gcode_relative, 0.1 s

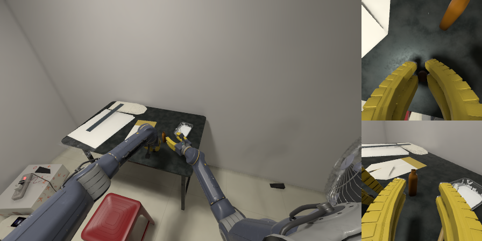R 751 -222 96, 96 23 -17, 23 -97 0, 58. L 759 -94 37, 35 -13 -93, -34 -94 0, 13. Camera 100 -31 768, 74 -28 -62, -36 -93 0

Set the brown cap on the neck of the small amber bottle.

T1 G91 G1 X4.4 Y7.3 Z-8.9 A0.0 B0.0 C0.0 S57.3
T2 G91 G1 X-4.3 Y-1.0 Z17.2 A0.0 B0.0 C0.0 S0.6
